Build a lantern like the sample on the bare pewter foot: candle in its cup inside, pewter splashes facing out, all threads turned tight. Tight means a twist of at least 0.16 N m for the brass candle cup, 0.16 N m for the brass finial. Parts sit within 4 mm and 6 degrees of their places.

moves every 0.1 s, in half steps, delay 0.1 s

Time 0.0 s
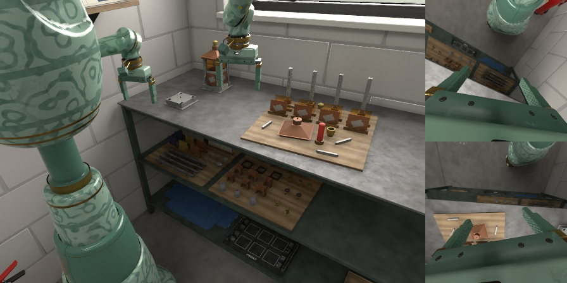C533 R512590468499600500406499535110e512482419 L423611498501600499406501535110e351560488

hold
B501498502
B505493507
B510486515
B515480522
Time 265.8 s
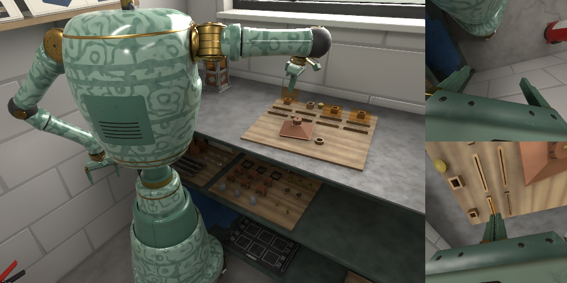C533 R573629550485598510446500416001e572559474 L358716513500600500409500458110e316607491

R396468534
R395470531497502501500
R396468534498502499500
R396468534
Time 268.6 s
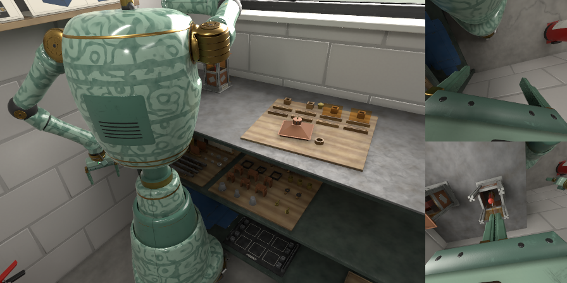C533 R446595590492599506438500421001e511542546 L358716513500600500409500458110e316607491

hold
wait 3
R484498491
R470498485501500503500
R467504486
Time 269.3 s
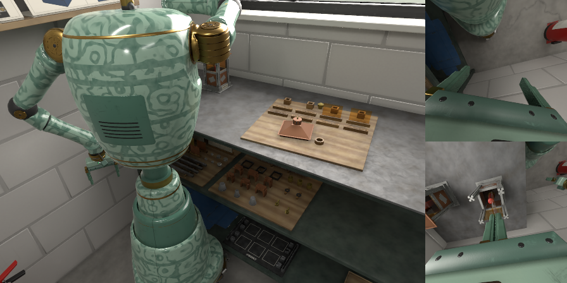C533 R445595589492599506438500421001e510542546 L358716513500600500409500458110e316607491

R474510489
R487514494
R494514498
R498508499
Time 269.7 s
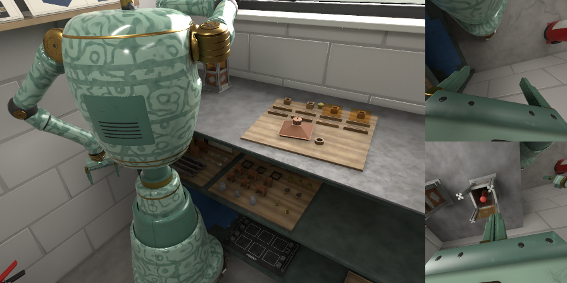C533 R440597587491599507438500421001e507543547 L358716513500600500409500458110e316607491

R497504501502498501500
R500504500505500504500
R503508497507500509500
R507508494509500510500
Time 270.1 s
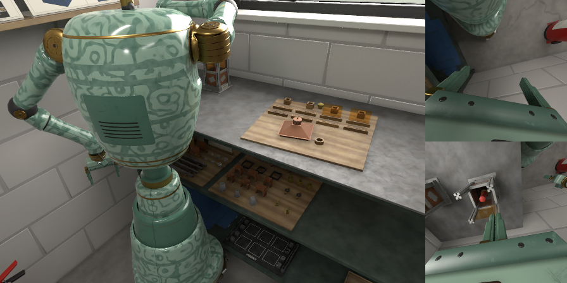C533 R439599587489599508439500421001e508544547 L358716513500600500409500458110e316607491

R507508494507500509500
hold
R501500498
hold
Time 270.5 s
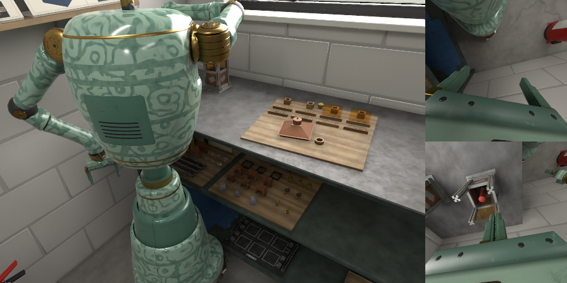C533 R440601586483598513439500421001e514547546 L358716513500600500409500458110e316607491

R501500498
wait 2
R500500500
hold
R501500498
R501500498
hold
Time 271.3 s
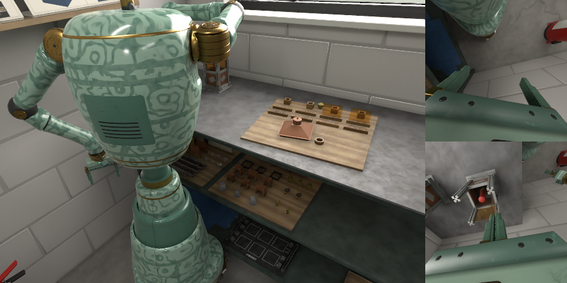C533 R440601586483598513439500421001e514547546 L358716513500600500409500458110e316607491

hold
R500512500
R500528500
R501542498
R501548498
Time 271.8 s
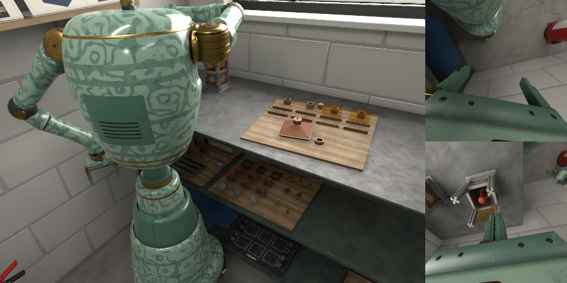C533 R440604586483598513439500421001e514549546 L358716513500600500409500458110e316607491

R501550498
R500544500
R500534500
R501524498
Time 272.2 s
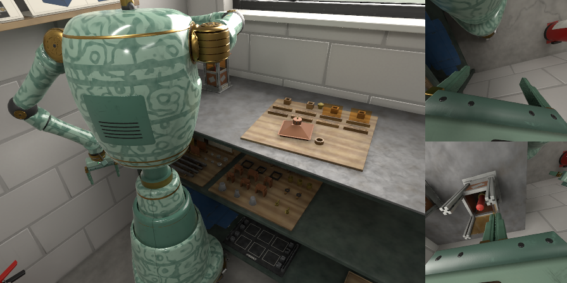C533 R441614586483598513439500421001e514556546 L358716513500600500409500458110e316607491

R501512498
hold
hold
R500500500500500500523
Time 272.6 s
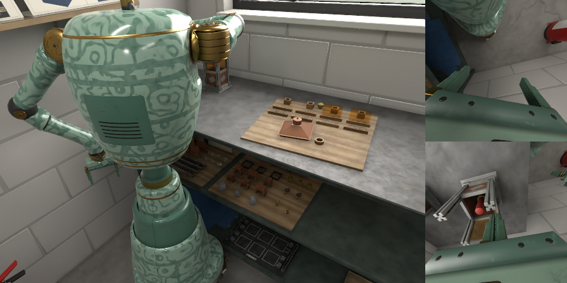C533 R441618586483598513439500421001e514558546 L358716513500600500409500458110e316607491

hold
hold
hold
R499488497
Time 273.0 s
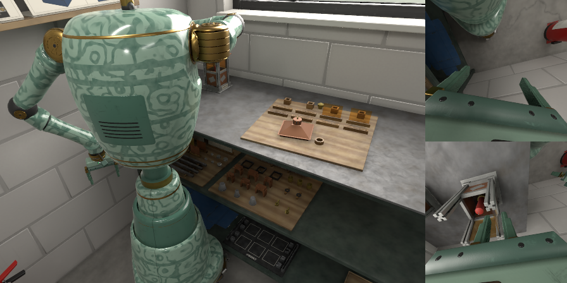C533 R441618586483598513439500421024e514558546 L358716513500600500409500458110e316607491

R501470498
R511456496
R530452491499500497500
R558468481499498497500
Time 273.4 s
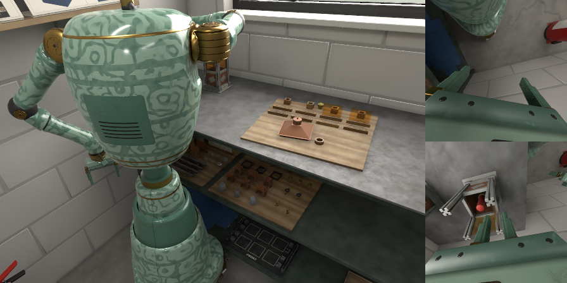C533 R441612586483598513439500421024e515554546 L358716513500600500409500458110e316607491

R586492472496498498500
R604508466496498498500
R611512465497498497500
R609514464497498497500
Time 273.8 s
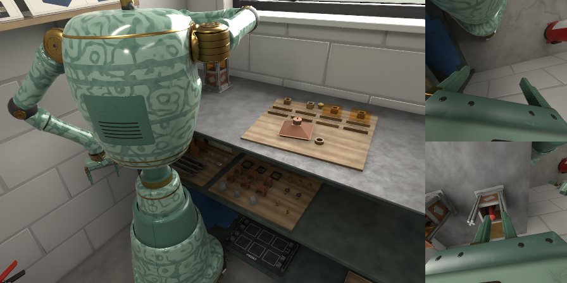C533 R458609580485598512440500420024e530552540 L358716513500600500409500458110e316607491

R609514464495498496500
R609514464495498496500
R609514464497498497500
R609516464497498497500
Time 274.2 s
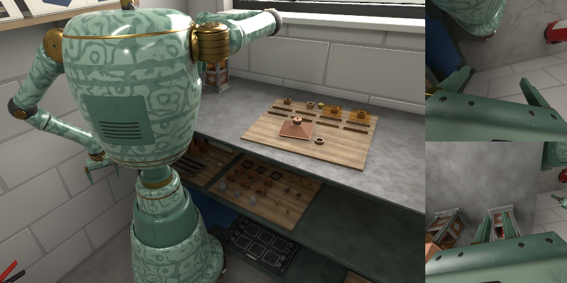C533 R481612573487599510441500419024e548554526 L358716513500600500409500458110e316607491

R609514464496498494500
R610514462
R609514464497498497500
R609514464497498497500
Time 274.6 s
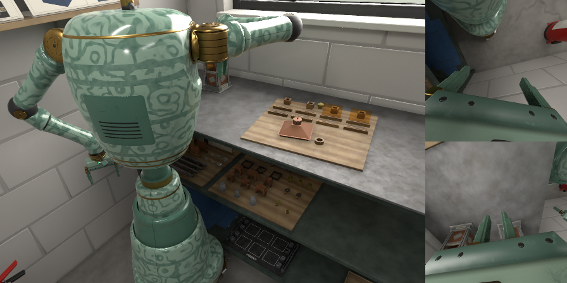C533 R504615565489599508442500419024e561556509 L358716513500600500409500458110e316607491

R609514464495498496500
R607514463
R606512465498498495500
R609512464
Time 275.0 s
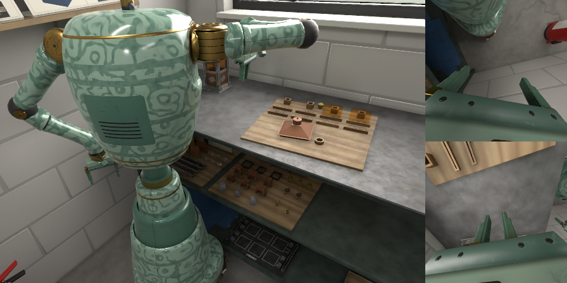C533 R528618558490599506443500418024e569557492 L358716513500600500409500458110e316607491

R609512464497500497500
R606512465497500497500
R606512465498498495500
R608512466498498495500
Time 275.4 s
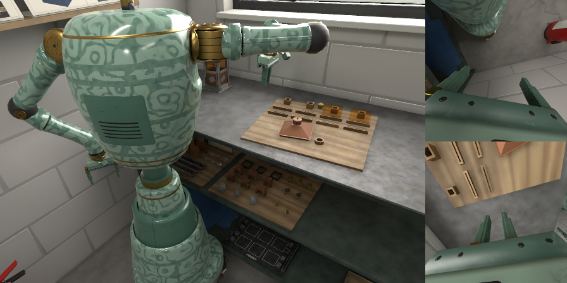C533 R551621550493600505444500417024e572557477 L358716513500600500409500458110e316607491

R606514465497498497500
R606514465497498497500
R606512465498498495500
R606510465
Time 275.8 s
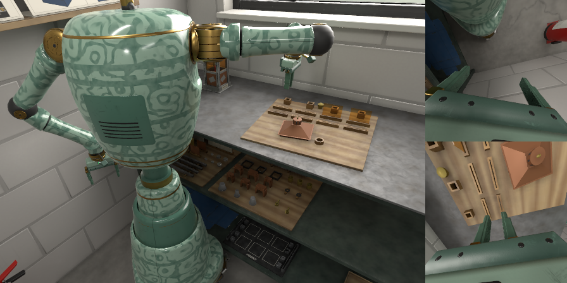C533 R574624542495600503445499416024e572556470 L358716513500600500409500458110e316607491

R606512465498500495500
R608512466498500495500
R608512466498498495500
R600512469
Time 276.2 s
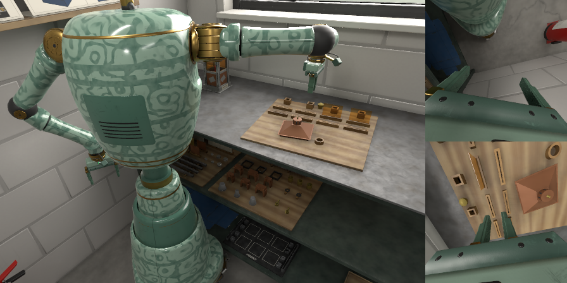C533 R598626535497600501446500416024e572557469 L358716513500600500409500458110e316607491

R588514473498498495500
R565520480
R532532492e499506523
R509530499
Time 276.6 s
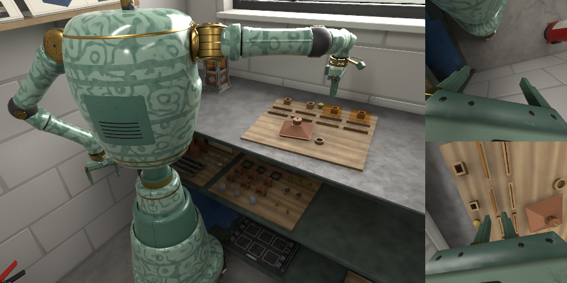C533 R617630528499600500447499415024e572559474 L358716513500600500409500458110e316607491

hold
hold
hold
hold
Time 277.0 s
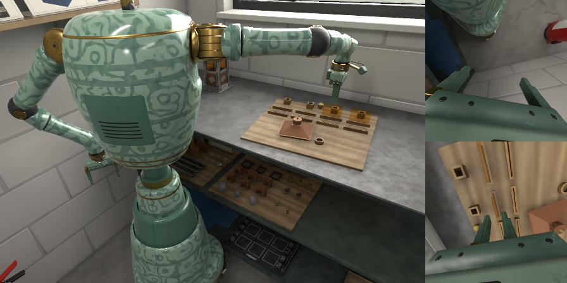C533 R618634528500600500447500415024e572559476 L358716513500600500409500458110e316607491

hold
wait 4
R497500501
hold
hold
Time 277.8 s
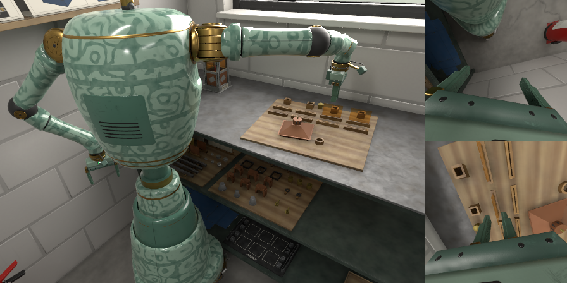C533 R618634528500600500447500415024e572559476 L358716513500600500409500458110e316607491

R500498500
hold
R500500500
R500510500
R498522499
R498530499
R501534498
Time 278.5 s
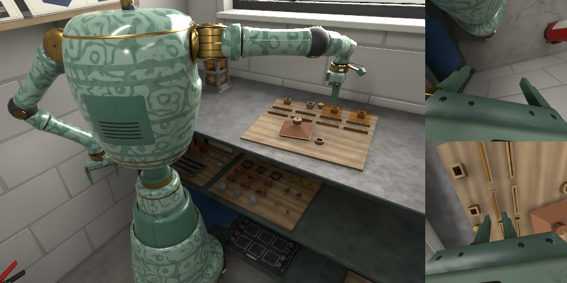C533 R617636529500600500447500415024e571560477 L358716513500600500409500458110e316607491

R501530498
R500524500
R500512500
hold
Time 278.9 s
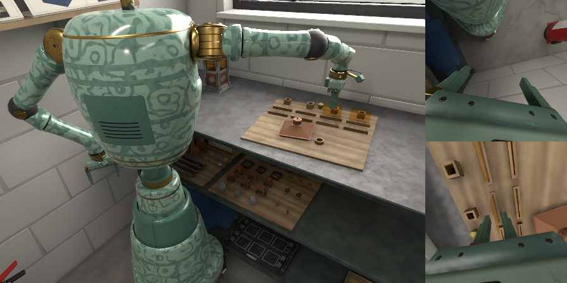C533 R617643528500600500447500415024e571562479 L358716513500600500409500458110e316607491

hold
R501500498500500500476
hold
hold
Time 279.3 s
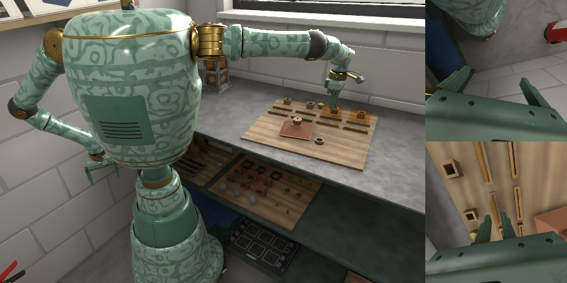C533 R618643528500600500447500415007e571563479 L358716513500600500409500458110e316607491

hold
R500496500
R500482500
R497468501
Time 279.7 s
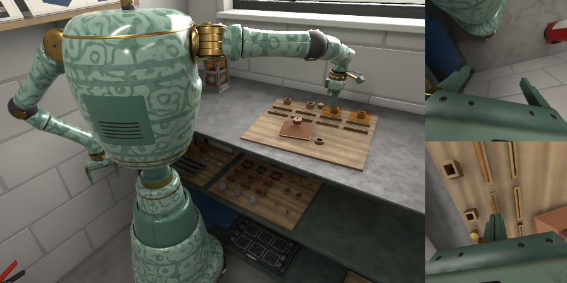C533 R618643528500600500447500415001e571563479 L358716513500600500409500458110e316607491

R483458508
R465458515
R440464528498502499500
R419470541
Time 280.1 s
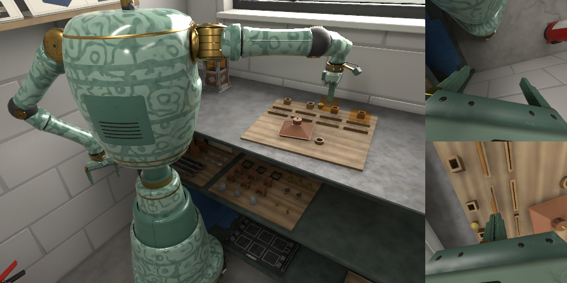C533 R613634531500600500447500415001e572559475 L358716513500600500409500458110e316607491

R406472547498502499500
R403474548
R403474548500502500500
R403474548500502500500
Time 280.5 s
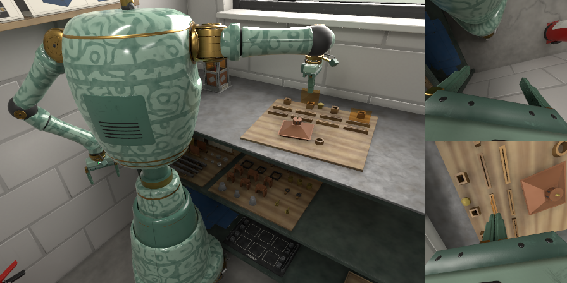C533 R593628541502600499446500416001e572558473 L358716513500600500409500458110e316607491

R401474547
R401474549498502499500e497490542
R402474549e494490550
R402472549
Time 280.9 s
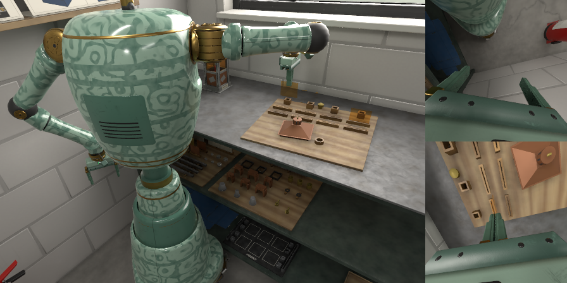C533 R572623551503600499444501417001e571557479 L358716513500600500409500458110e316607491

R404474546499502502500
R404472546500502500500
R401474547498502499500
R403474548
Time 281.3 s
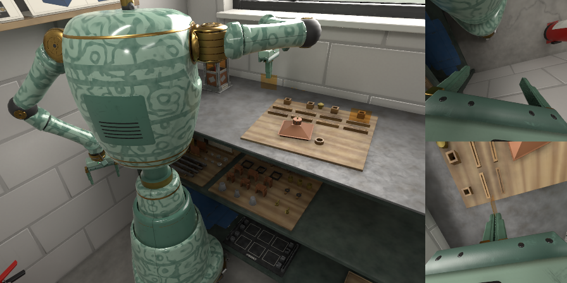C533 R551617561504600498443500418001e569556491 L358716513500600500409500458110e316607491

R403474548
R403472548500502500500
R404472546
R404474546500502500500
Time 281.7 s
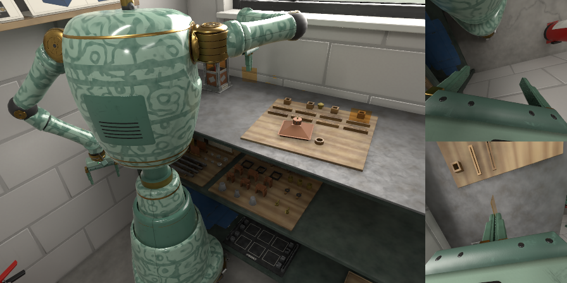C533 R530611572504600497442500418001e563553507 L358716513500600500409500458110e316607491

R403474548499502497500
R403472548
R404472546
R404472546500502500500
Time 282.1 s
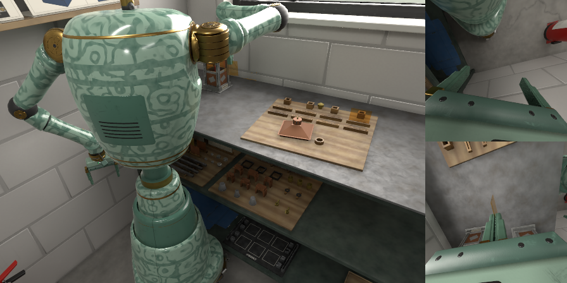C533 R509605582506600496441500419001e550549524 L358716513500600500409500458110e316607491

R404472546
R404474546500502500500
R404474546
R404472546
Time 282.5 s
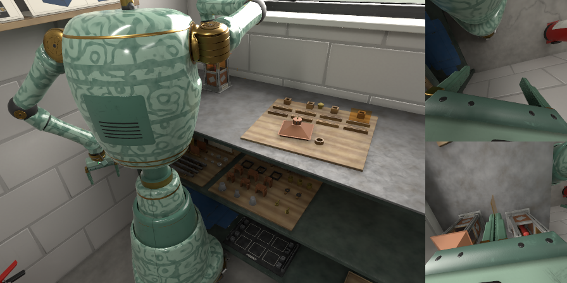C533 R488600592506600495440499420001e533544537 L358716513500600500409500458110e316607491

R406472547501502498500
R406472547
R414476543
R428482535
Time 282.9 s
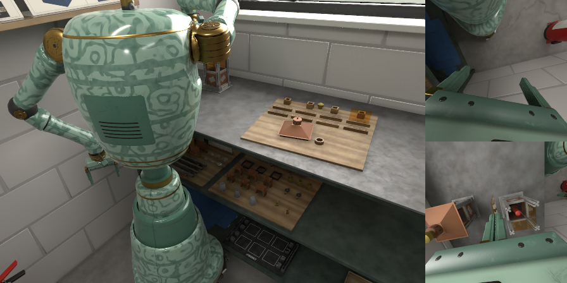C533 R468594603507600494439499421001e509542546 L358716513500600500409500458110e316607491

R454500521502502501500
R480516511
R498516506501500498500
hold
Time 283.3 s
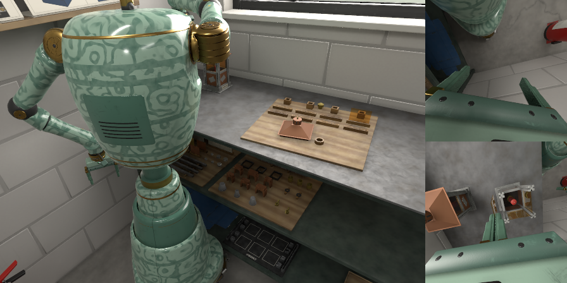C533 R459595607507600494438500421001e493544548 L358716513500600500409500458110e316607491

R500500500
R500498500502500501500
hold
hold
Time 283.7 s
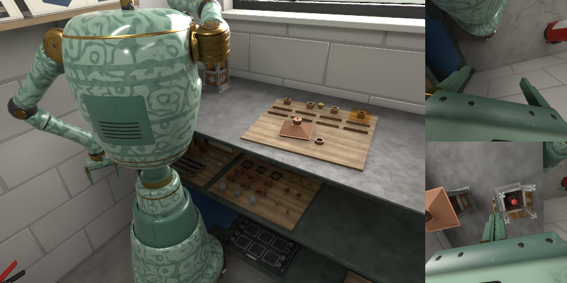C533 R459595607507600495439500421001e492544548 L358716513500600500409500458110e316607491

hold
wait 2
R501500498
hold
hold
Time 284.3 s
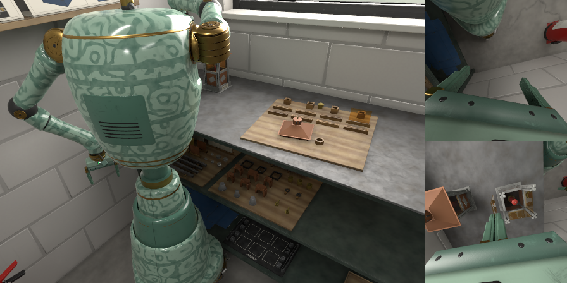C533 R459595607507600495439500421001e493544548 L358716513500600500409500458110e316607491

hold
R486500492
R472502484
R470506485
R474510489
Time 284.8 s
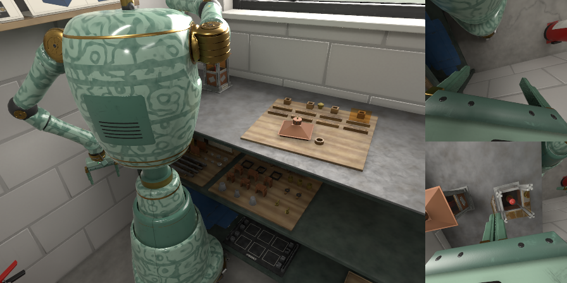C533 R456595605507600495439500421001e492544548 L358716513500600500409500458110e316607491

R485514494
R496514498
R498510499
R497504501
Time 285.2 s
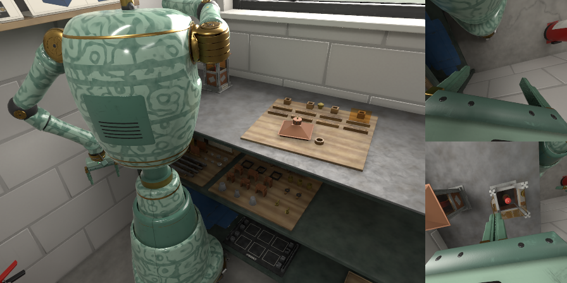C533 R453598604507600495439500421001e491545548 L358716513500600500409500458110e316607491

R500504500502500505500e516496498
R503506497507500509500e539492501
R509508495507500509500
R509508495505500509500
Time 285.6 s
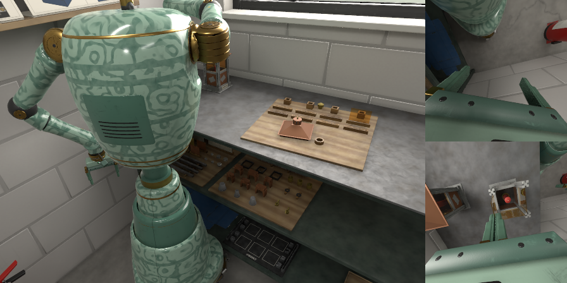C533 R453600604504600497439500421001e494545548 L358716513500600500409500458110e316606491

R503504497504500506500
hold
hold
hold
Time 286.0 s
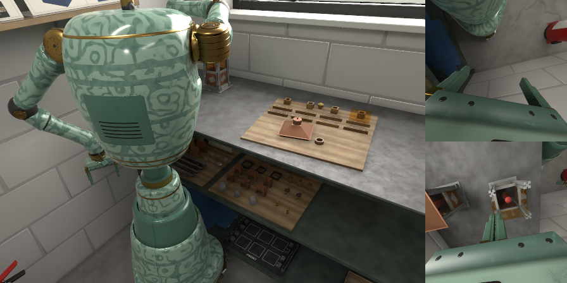C533 R454601603500600500439500421001e500545548 L358716513500600500409500458110e316607491

hold
R501500498
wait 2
R501512498
R501528498
R501542498
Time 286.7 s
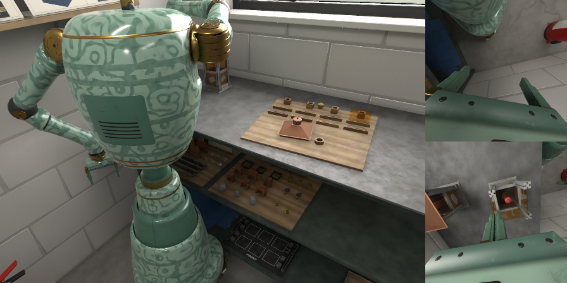C533 R454602603500600500439500421001e500546548 L358716513500600500409500458110e316607491

R500548500
R500550500
R501544498
R501534498
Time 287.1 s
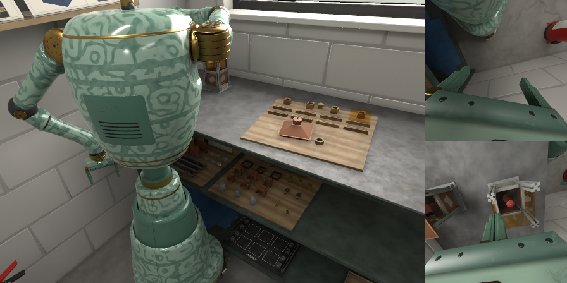C533 R454612603500600500439500421001e500552548 L358716513500600500409500458110e316607491

R501524498
hold
hold
R500500500
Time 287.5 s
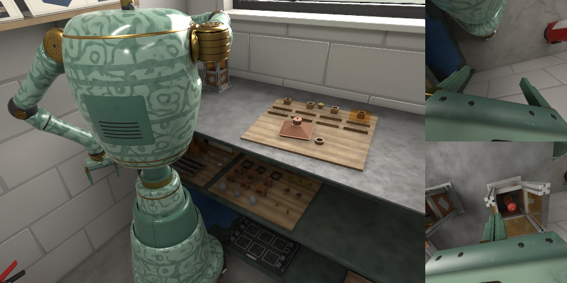C533 R454618603500600500439500421001e501555548 L358716513500600500409500458110e316607491

hold
hold
R500500500500500500521
hold
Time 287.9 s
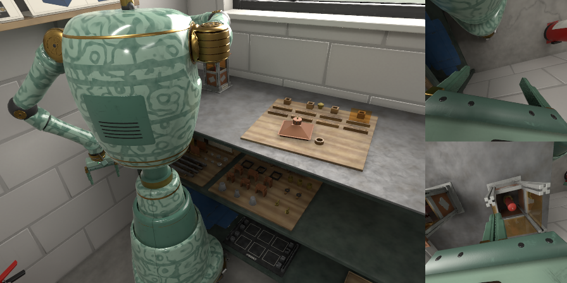C533 R454618603500600500439500421001e500555548 L358716513500600500409500458110e316607491

hold
hold
R501494498
R501480498
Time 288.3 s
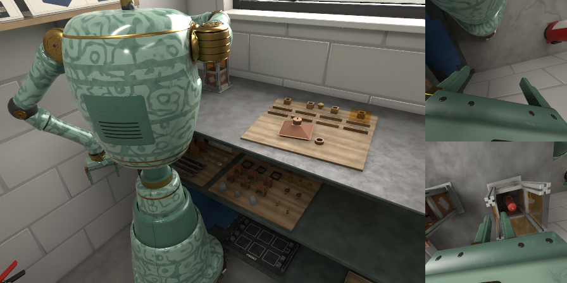C533 R454618603500600500439500421022e500555548 L358716513500600500409500458110e316607491

R500466500
R500452500
R500448500
R500454500
